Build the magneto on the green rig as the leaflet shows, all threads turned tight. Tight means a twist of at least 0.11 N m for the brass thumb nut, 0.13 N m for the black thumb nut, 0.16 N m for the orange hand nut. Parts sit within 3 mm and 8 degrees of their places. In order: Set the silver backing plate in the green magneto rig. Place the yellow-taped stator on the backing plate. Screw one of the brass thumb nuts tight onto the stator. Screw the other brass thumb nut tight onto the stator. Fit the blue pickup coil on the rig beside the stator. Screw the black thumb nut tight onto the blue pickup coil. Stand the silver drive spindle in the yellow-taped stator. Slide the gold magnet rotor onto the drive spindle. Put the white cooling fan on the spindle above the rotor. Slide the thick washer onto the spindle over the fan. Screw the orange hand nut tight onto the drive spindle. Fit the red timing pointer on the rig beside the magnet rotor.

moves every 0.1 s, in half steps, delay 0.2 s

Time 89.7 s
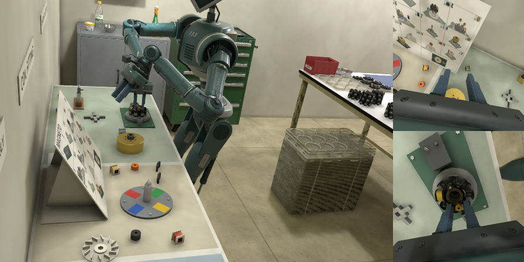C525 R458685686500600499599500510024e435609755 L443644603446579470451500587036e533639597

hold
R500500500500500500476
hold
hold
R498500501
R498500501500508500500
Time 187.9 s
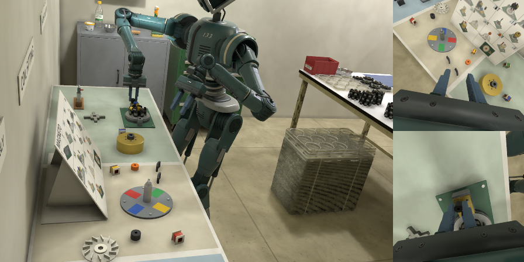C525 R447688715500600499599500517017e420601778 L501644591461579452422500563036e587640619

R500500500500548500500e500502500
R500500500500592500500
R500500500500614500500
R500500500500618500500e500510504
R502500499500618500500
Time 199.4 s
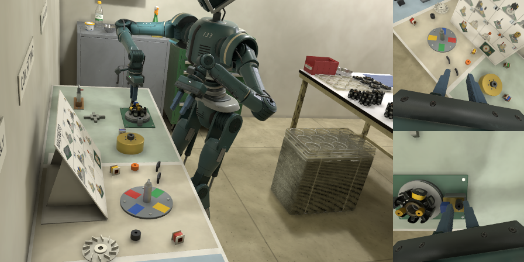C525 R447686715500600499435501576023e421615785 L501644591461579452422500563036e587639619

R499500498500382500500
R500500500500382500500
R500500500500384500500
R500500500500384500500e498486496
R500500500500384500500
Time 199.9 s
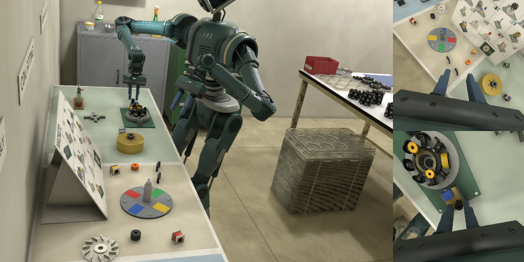C525 R447686715500600499402500479023e421611783 L501644591461579452422500563036e587640619

R500500500500384500500
R500500500500382500500e498484496
R498500501500382500500
R500500500500382500500
R500500500500384500500
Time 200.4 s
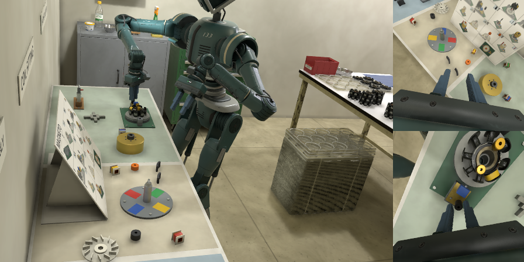C525 R447686715500600499473499404023e420607782 L501644591461579452422500563036e588639619

R500498500498382501500e498486496
R500500500500382500500
R500500500500384500500
R500502500500384500500
R500510500500382500500e500492491
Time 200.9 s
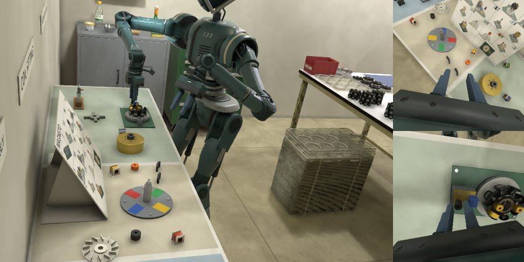C525 R447686715500600499572499431023e420605781 L501644591461579452422500563036e587639619

R500518500501390502500e499490485
R500514500501432502500e499494489
R500504500500474500500
hold
hold
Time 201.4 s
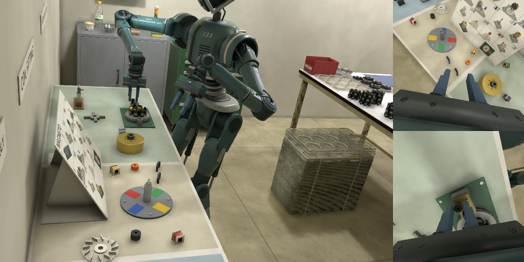C525 R447689715500600499600500508023e420603779 L501644591461579452422500563036e588639619

R500500500500502500477
hold
hold
hold
R500500500500508500500
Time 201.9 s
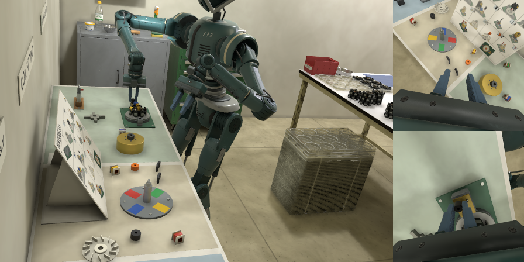C525 R447689715500600499600500508017e420603779 L501644591461579452422500563036e588639619

R500500500500548500500
R500500500500592500500
R501500502500614500500
R503500501500618500500
R503500501500618500500e500510504
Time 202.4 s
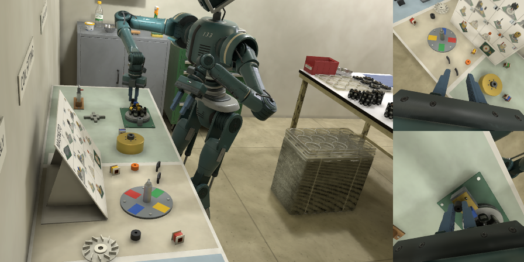C525 R447689715500600499593500464017e420606780 L501644591461579452422500563036e588639619

R502500499500618500500
R502500499500618500500
R502500499500618500500
R502500499500618500500e500510504
R504500498499620498500
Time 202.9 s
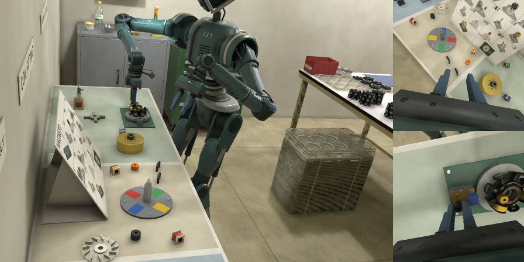C525 R447689716500600499511499401017e420610782 L501644591461579452422500563036e587639619

R504500498499620498500
R504500498500618500500e500510504
R502500499500618500500
R502500499500620500500
R500500500500620500500
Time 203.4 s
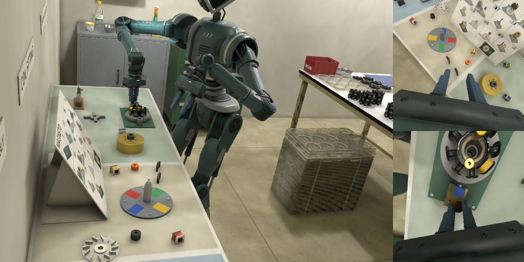C525 R447689715500600499417499444017e421613783 L501644591461579452422500563036e587639619

R501500502500622500500e502510504
R503500501500622500500
R503500501499612498500
R503500501499572498500
R503500501500528500500
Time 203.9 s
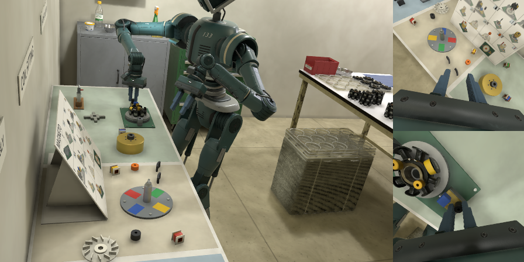C525 R447689715500600499412500548017e421616784 L501645591461579452422500563036e587639619

hold
hold
R502500499500544500500
R502500499499588498500e502508504
R502500499499606498500
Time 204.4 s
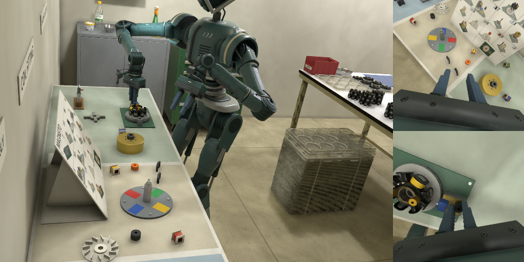C525 R447689716500600499427500568017e421617785 L501644591461579452422500563036e587639619

R502500499499600498500
R501500497500564500500
R501500497500526500500
hold
hold
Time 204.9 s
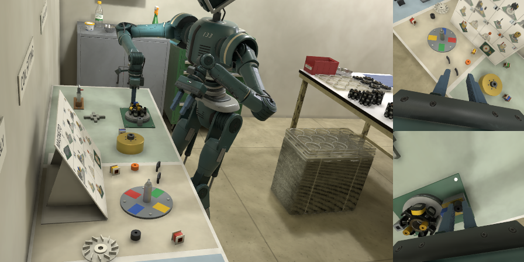C525 R447689716500600499492501600017e422620785 L501644591461579452422500563036e587639619

R501500497500500500510
R501500497500500500506
hold
hold
R499498498
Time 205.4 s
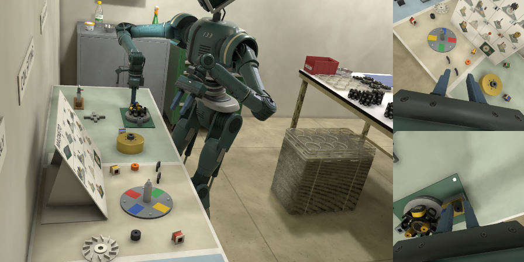C525 R447689716500600499493501600022e422620785 L501644591461579452422500563036e587639619

R499488498
R498476496
R500472496
R501474497
hold
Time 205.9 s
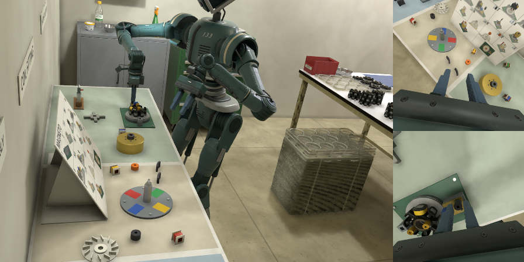C525 R447685715500600499493501600023e422618785 L501644591461579452422500563036e587639619

R498496501
R500500500
hold
R497498499498500501511
R477492498499498507500
R449482496499496516500e497478504
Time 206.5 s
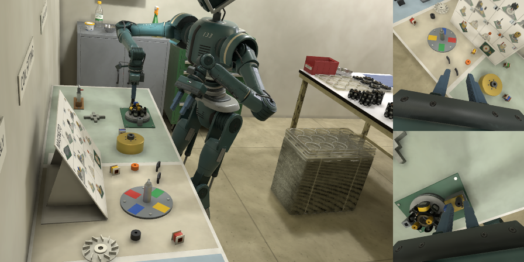C525 R447683715500600499493501600023e422618786 L501644591461579452422500563036e587639619

R419470493498492528500
R398462491498488537500
R384456489495488540500
R379452489493488541500
R379450488494488543500
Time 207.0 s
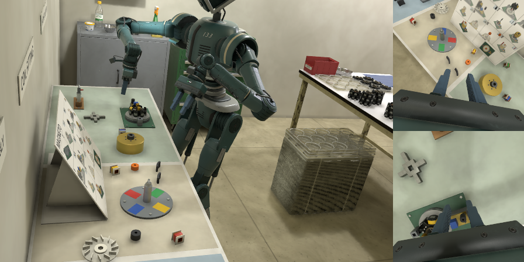C525 R428676714478597496486501599034e421611788 L501644591461579452422500563036e587639619

R380452487493488541500e502476513
R394464487493490537500
R410478488492492530500
R438502492495494518500
R464520495
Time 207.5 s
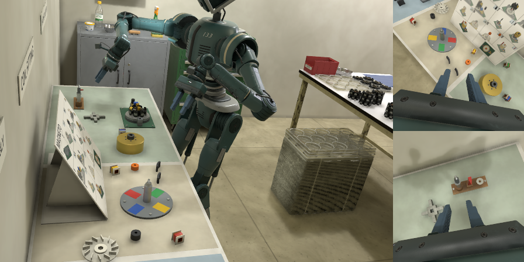C525 R397665710446583487476500597034e422607792 L501645591461579452422500563036e587639619

R485518496
hold
hold
hold
hold
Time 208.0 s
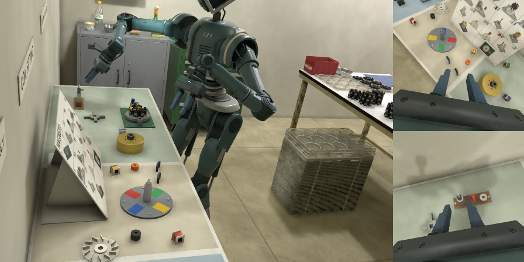C525 R390667709442580484474500597034e422609791 L501644591461579452422500563036e587639619

R490514498
R478528495498502501500
R472536493
R471538494
R472536493
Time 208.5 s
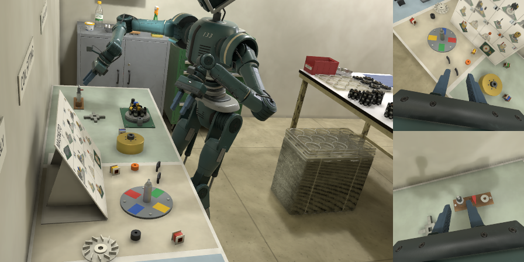C525 R387672708442580484475501597034e421611790 L501644591461579452422500563036e587639619

R477532493
R482526495
R487520495
hold
hold
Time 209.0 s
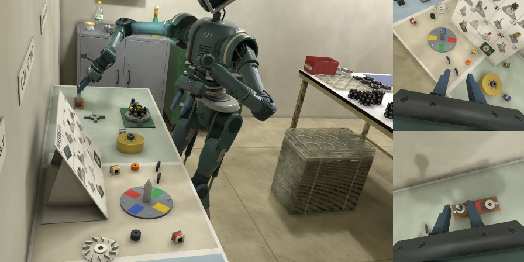C525 R381680707442580484475501597034e421614787 L501644591461579452422500563036e587639619

hold
R499500503
R499500503
R499500503
hold
hold
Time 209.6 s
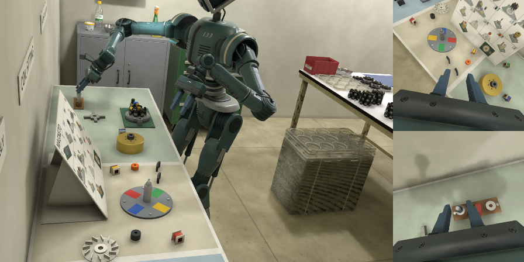C525 R380680707441580484475501597034e421615787 L501644591461579452422500563036e587639619

hold
R500500500500500500466
hold
hold
hold
hold
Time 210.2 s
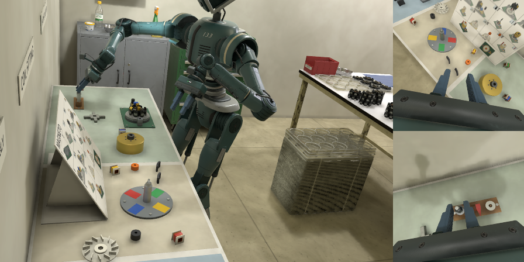C525 R380680707441580484475501597014e421615787 L501644591461579452422500563036e587639619

hold
R500488500
R500470500e499480507
R506452499e498472505
R518444496
R544450490
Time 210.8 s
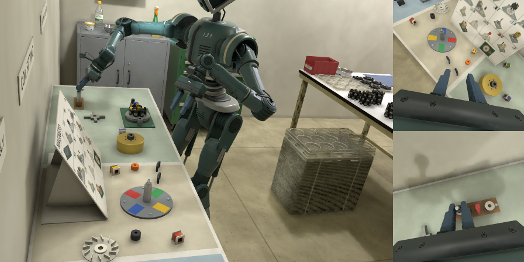C525 R380676707441580484475501597012e421611788 L501644591461579452422500563036e587639619

R580464481
R606474476
R613476472
R614478474e495492453
R616478473e496494442
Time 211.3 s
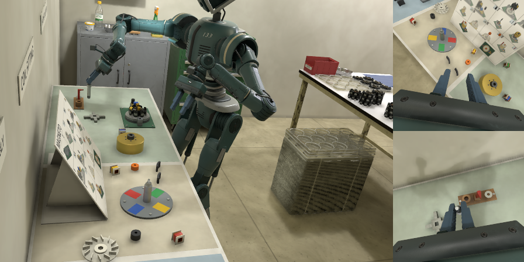C525 R399665703441579484475501597012e421609784 L501644591461579452422500563036e587639619

R618476472e499498429
R618478472e503496419
R616478473e510488406
R616478473498500501500e518460398 Le500502500
R608480475e529436395
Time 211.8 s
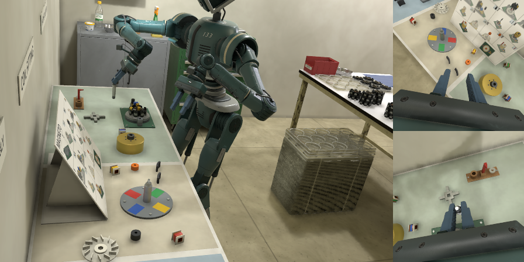C525 R430659696442580484475501597012e421607764 L501645591461579452422500562036e587639619

R594488479e536434405
R568504485e532454429
R532522493e519480462
R510526497e509498482
hold
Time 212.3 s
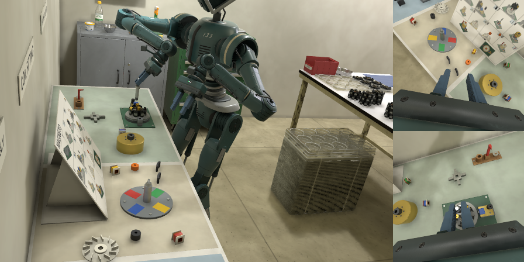C525 R455657691441579483475502597012e429594743 L501644591461579452422500563036e587639619

hold
hold
R500518500502500499500
R500538500503500496500
R500544500
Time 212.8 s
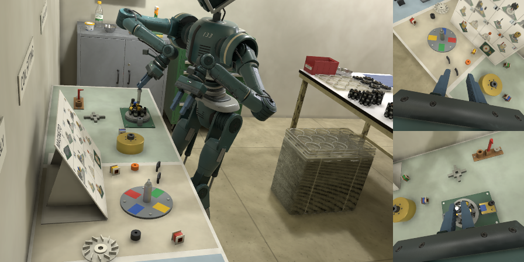C525 R455661691442580483475502597012e429596742 L501644591461579452422500563036e587639619

R500536500
R502522499
hold
hold
hold
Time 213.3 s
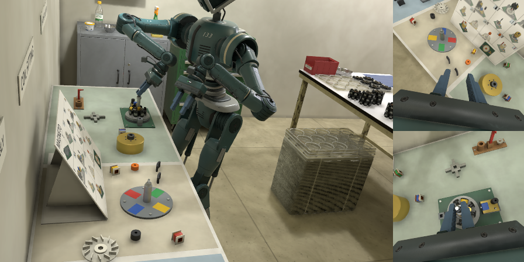C525 R455670691443581484475501597012e429601741 L501644591461579452422500563036e587639619

R498498501500498500500
hold
R501504502
R501508502
R500510500
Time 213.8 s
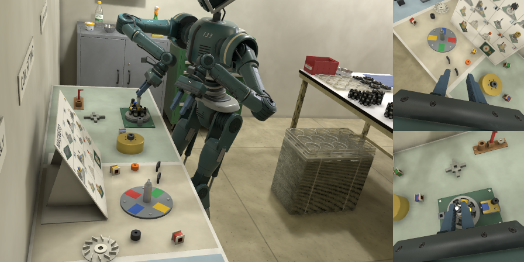C525 R455670691443581484474501597012e429601741 L501644591461579452422500563036e587639619

R500510500
hold
hold
R500500500
hold
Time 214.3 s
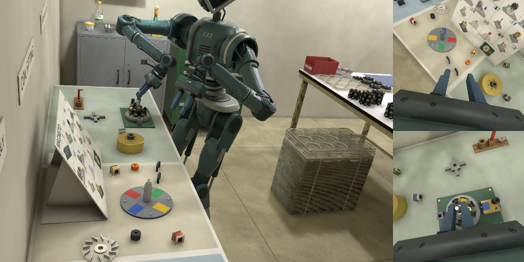C525 R455672691443581484474501597012e429602741 L501644591461579452422500563036e587639619

R500502500
R500510500
R502520499
R502520499
R502516499
R500516500
R500518500
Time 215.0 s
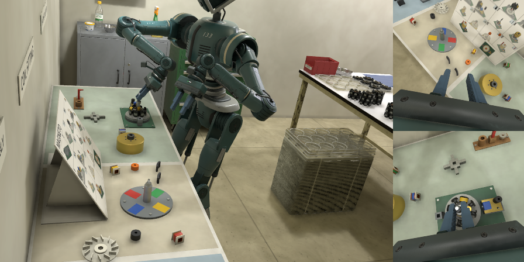C525 R455676691443581484474501597012e429605740 L501645591461579452422500563036e587639619

R500516500
R500512500
hold
hold
hold
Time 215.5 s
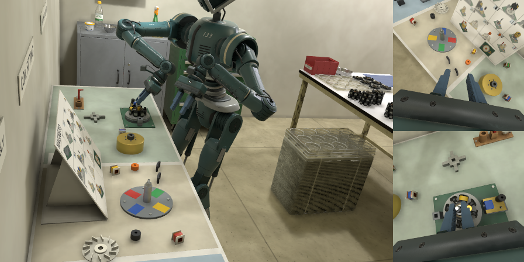C525 R455680691443581484474501597012e430607740 L501644591461579452422500563036e587639619

R500502500500500500514 L500500500500500500516
hold
hold
hold
R503488501 L493506508500504500500
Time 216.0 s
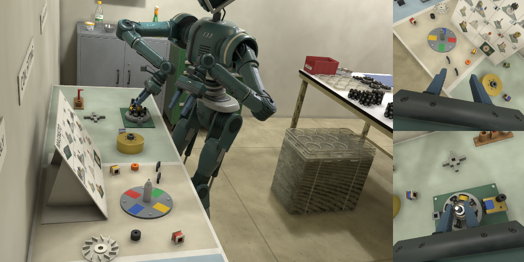C525 R455680691443581484474501597026e430607740 L501644591461579452422500563052e587639619

R508470503e501476497 L479518521500510500500e498504501
R507450505 L463534538500518500500e484522508
R504438509 L446548553502528499500
R483432524502498499500 L434560565502534499500
R449426542 L429564570500536500500
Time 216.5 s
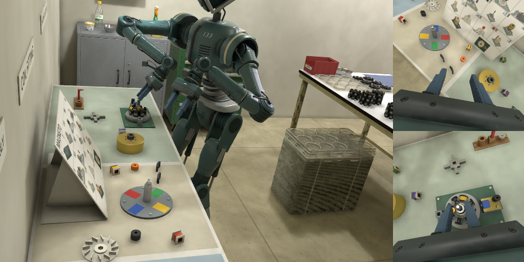C525 R456671692443581484474501597026e429601741 L494651598456579458431500572052e584644620

R421430558501496502500 L427564575500536500500
R406444568501494502500 L427564575501536497500
R401462570500494500500e483474659 L434562565501534497500
R396476575500494500500e499488665 L440556551500528500500
R396482575499494503500e515504659 L453548532501518502500
